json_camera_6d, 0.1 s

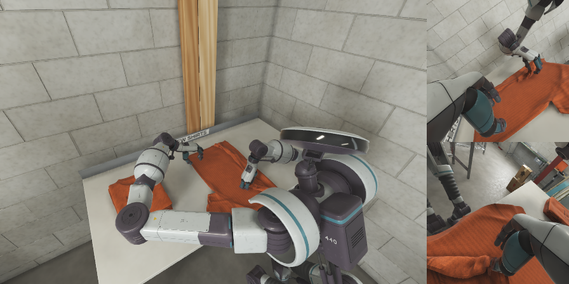R 223 263 1216, 13 66 74, -66 62 -43, 30, tips 22 33 153, 30 84 154, 6 83 154. L -111 110 1203, 21 69 70, -86 47 -20, 42, tips 21 -27 153, 30 -89 155, 6 -89 154. Base. Camera 1004, 2 -79 -61
{"right": {"position": [0.223, 0.263, 1.216], "rotation": [0.742, 0.435, -0.510, -0.659, 0.616, -0.433], "gripper": 0.030, "thumb": [0.022, 0.033, 0.153], "index": [0.030, 0.084, 0.154], "middle": [0.006, 0.083, 0.154]}, "left": {"position": [-0.111, 0.110, 1.203], "rotation": [0.462, 0.558, -0.689, -0.861, 0.468, -0.199], "gripper": 0.042, "thumb": [0.021, -0.027, 0.153], "index": [0.030, -0.089, 0.155], "middle": [0.006, -0.089, 0.154]}, "base": [0.000, 0.000, 0.000]}

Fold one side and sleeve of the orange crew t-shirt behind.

{"right": {"position": [0.226, 0.250, 1.202], "rotation": [0.759, 0.416, -0.501, -0.645, 0.584, -0.492], "gripper": 0.030, "thumb": [0.021, 0.033, 0.153], "index": [0.030, 0.083, 0.154], "middle": [0.006, 0.083, 0.154]}, "left": {"position": [-0.111, 0.110, 1.203], "rotation": [0.463, 0.557, -0.690, -0.861, 0.468, -0.199], "gripper": 0.042, "thumb": [0.021, -0.026, 0.153], "index": [0.030, -0.089, 0.155], "middle": [0.006, -0.089, 0.154]}, "base": [0.000, 0.000, 0.000]}
